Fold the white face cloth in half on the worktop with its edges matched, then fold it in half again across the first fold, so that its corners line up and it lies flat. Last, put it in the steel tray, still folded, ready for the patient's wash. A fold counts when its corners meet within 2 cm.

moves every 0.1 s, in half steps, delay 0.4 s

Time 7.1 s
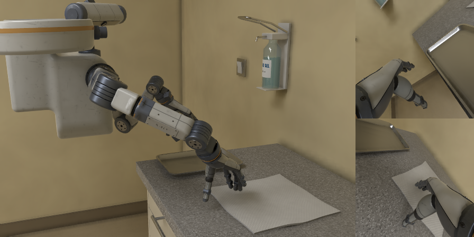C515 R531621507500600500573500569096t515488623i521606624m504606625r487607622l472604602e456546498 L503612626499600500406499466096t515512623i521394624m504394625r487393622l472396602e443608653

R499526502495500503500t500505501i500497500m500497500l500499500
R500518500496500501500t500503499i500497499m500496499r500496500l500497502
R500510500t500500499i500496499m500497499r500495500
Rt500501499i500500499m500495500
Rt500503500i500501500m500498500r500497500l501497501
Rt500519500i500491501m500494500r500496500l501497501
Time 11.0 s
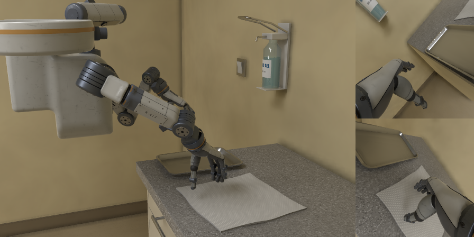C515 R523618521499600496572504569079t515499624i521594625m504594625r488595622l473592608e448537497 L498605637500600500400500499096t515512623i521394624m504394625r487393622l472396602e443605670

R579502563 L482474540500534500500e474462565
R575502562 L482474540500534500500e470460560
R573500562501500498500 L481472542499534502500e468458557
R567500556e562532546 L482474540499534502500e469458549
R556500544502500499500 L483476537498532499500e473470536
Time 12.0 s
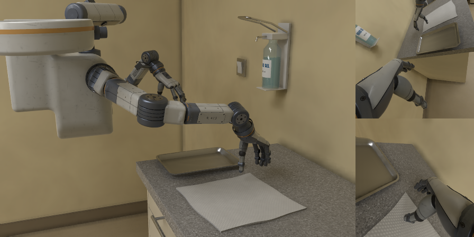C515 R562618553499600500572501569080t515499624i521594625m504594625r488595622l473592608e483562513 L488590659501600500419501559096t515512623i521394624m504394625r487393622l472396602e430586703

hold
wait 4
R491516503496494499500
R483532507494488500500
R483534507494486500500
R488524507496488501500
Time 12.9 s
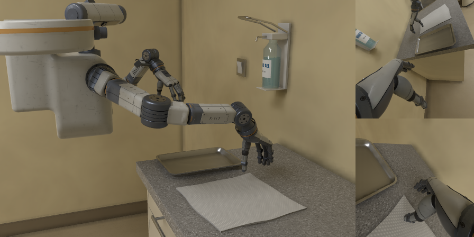C515 R563619554499600500572501569080t515499624i521594625m504594625r488595622l473592608e486563515 L487589661500600500422500562096t515512623i521394624m504394625r487393622l472396602e429585705

R493512504
hold
hold
R500500500
hold
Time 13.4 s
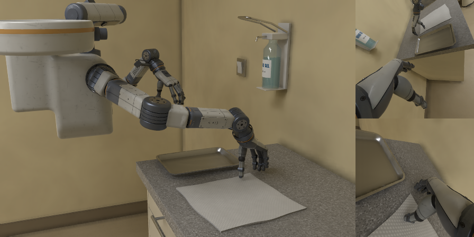C515 R560625556500600496566504575080t515499624i521594625m504594625r488595622l473592608e485565515 L488589661500600500422500562096t515512623i521394624m504394625r487393622l472396602e429585704

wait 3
R501502502
R501506502
R499510502500498500500
R500512500
R500512500
R500500500
hold
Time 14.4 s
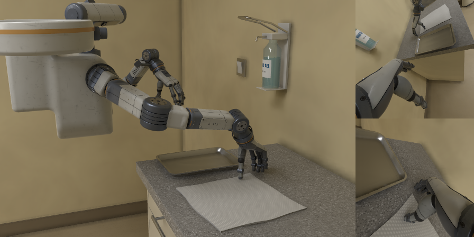C515 R560626556499600495565504576080t515499624i521594625m504594625r488595622l473592608e485565515 L487589661500600500422500562096t515512623i521394624m504394625r487393622l472396602e429585704

Rm500501500
hold
hold
hold
Rm500493500
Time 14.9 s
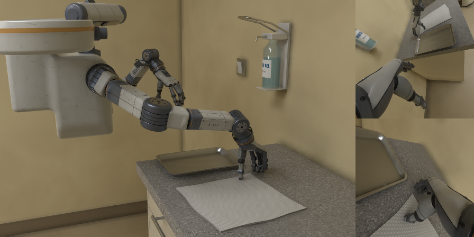C515 R560626556500600495565504576080t515499624i521594625m504594625r488595622l473592608e486566516 L487589661500600500422500562096t515512623i521394624m504394625r487393622l472396602e429585704

Rm500485500
hold
Rm500491500
hold
hold
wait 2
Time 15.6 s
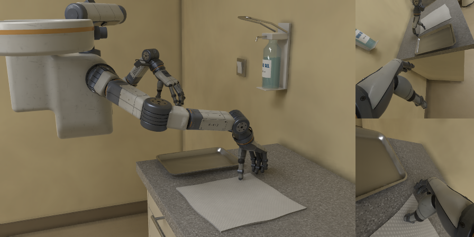C515 R560627556499600495565504576073t515499624i521594625m504580625r488595622l473592608e486566516 L487589661500600500422500562096t515512623i521394624m504394625r487393622l472396602e429585704

hold
Rm500489501
Rm500485497
Rm500483494
Rm501484493
Rm501485491
Rm501486490
Rm501487489
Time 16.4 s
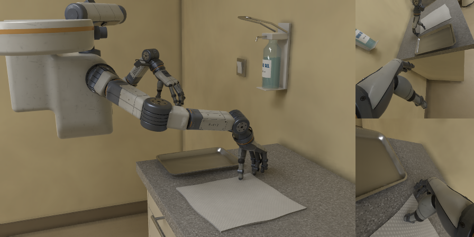C515 R560627556499600495565504576065t515499624i521594625m504565624r488595622l473592608e486566516 L487589661500600500422500562096t515512623i521394624m504394625r487393622l472396602e429585704

Rm500488489
hold
hold
hold
hold
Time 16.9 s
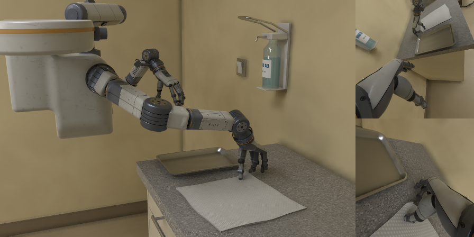C515 R560627556499600495565504576054t515499624i521594625m505542608r488595622l473592608e486566516 L487589661500600500422500562096t515512623i521394624m504394625r487393622l472396602e429585704

Rt502514500i500486500m500508509
Rt504529500i501483501
Rt503531500i500499500m500507508
Rt502527500i500492500m500504506
Rt502522498i501490501
Rm500501504
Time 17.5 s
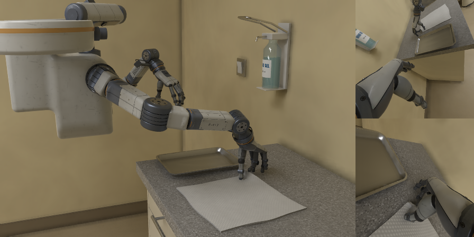C515 R560626556499600495565504576042t516506625i521586625m505541608r488595622l473593608e486566516 L487589661500600500422500562096t515512623i521394624m504394625r487393622l472396602e429585704

Ri501489500m500501504
Ri499487499m500503505
Ri499487498
Ri499486497
R498504499i499485496
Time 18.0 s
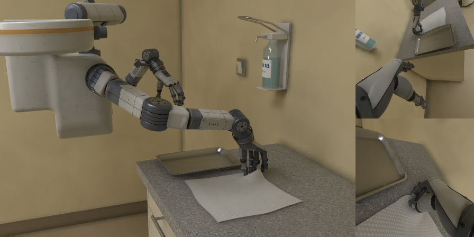C515 R560626556499600495565504576004t520540624i522571627m505548618r488595622l473593608e486566516 L487589661500600500422500562096t515512623i521394624m504394625r487393622l472396602e429585704

hold
Ri498485496
hold
Ri498488497
Ri498484494
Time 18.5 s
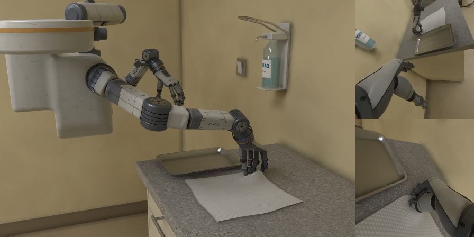C515 R560626556500600495565504576002t519539625i523564627m505547620r488595622l473593608e486566516 L487589661500600500422500562096t515512623i521394624m504394625r487393622l472396602e429585704

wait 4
Ri499486495
hold
hold
hold
R497494495499504502500
R494484492499506502500
R492476491502506501500
R494472492502506501500
R493472494501506502500
R493474494501506502500
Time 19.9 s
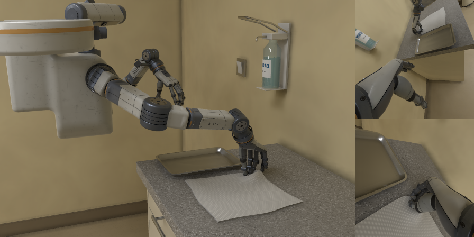C515 R560625556499600495565504576002t519536625i522560626m505546619r488595622l473594607e485565515 L487589661500600500422500562096t515512623i521394624m504394625r487393622l472396602e429585704

R497484497502504501500
hold
R500500500
hold
R498496499500502500500
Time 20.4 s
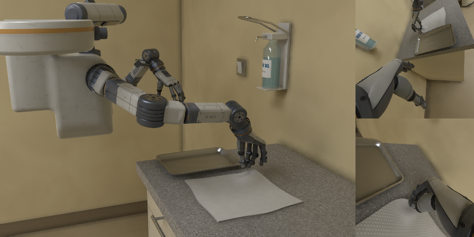C515 R558618554498600497570504571000t519538625i521553623m505548620r488595622l473594607e482562512 L488589661500600500422500562096t515512623i521394624m504394625r487393622l472396602e429585705

R489482501502508501500
R479464502502514499500
R466452500504520495500
R457446498506526493500
R447450495506530493500
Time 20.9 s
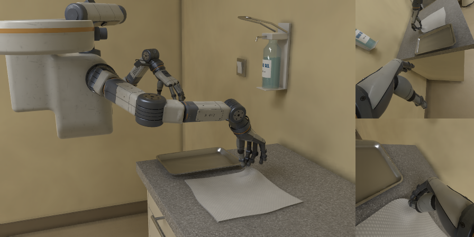C515 R556616554497600498572504569000t519538625i521553623m505548620r488595622l473594607e481561511 L488589661500600500422500562096t515512623i521394624m504394625r487393622l472396602e429585704

R440460490507530492500
R435472487507528490500
R427486485508526488500
R422506483506522487500
R420524480506516487500e419460490
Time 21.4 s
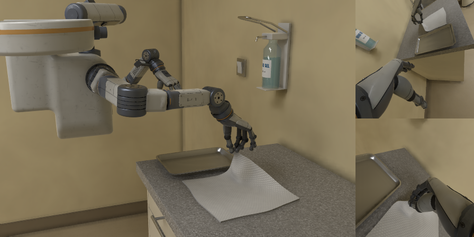C515 R544603553505600502586495550000t519539625i521553623m505549621r488595622l473594607e467550501 L488589661500600500422500562096t515512623i521394624m504394625r487393622l472396602e429585704

R427536480507510490500e423482492
R432542482505508489500
R450542487504504493500
R465536492504500495500
R481524494
